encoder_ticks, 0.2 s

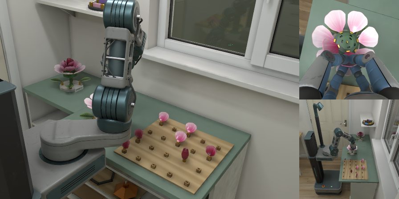R joints 42 -66 11 126 -23 30 69, 453 138 158, 2 38 -92, 86 -49 -18, 5, tips 0 -11 155, 10 0 157, 0 13 156, -13 0 158. Torso joints 578. Base. Camera -416 -664 771, 73 51 -47, 59 -81 4
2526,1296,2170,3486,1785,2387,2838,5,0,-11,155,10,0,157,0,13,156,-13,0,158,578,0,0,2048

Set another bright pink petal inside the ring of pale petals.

2526,1296,2173,3488,1787,2382,2836,0,0,1,149,-11,0,143,0,-6,144,11,0,143,578,0,0,2048
